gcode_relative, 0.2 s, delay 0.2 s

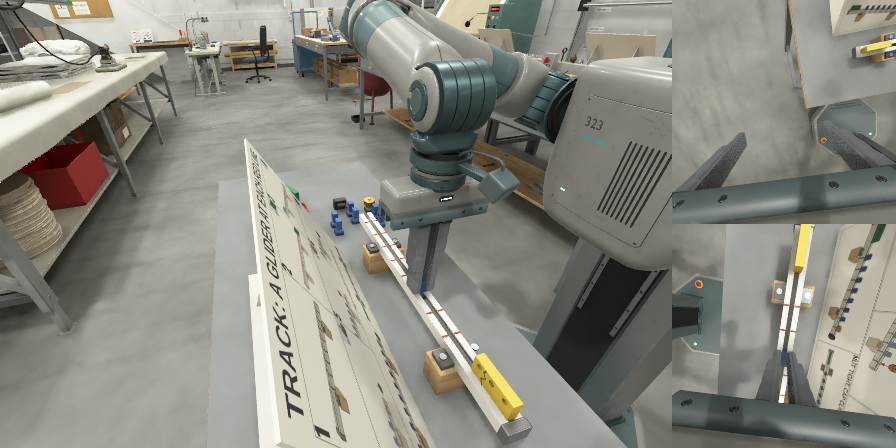R 494 69 81, 1 1 -100, 100 5 1, 11. L 348 492 240, 0 0 -100, 0 -100 0, 128. Base. Camera 686 381 416, -18 -82 -55, -97 23 -3

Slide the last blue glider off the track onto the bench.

T1 G91 G1 X2.3 Y-47.1 Z0.0 A0.0 B0.0 C0.0 S0.3
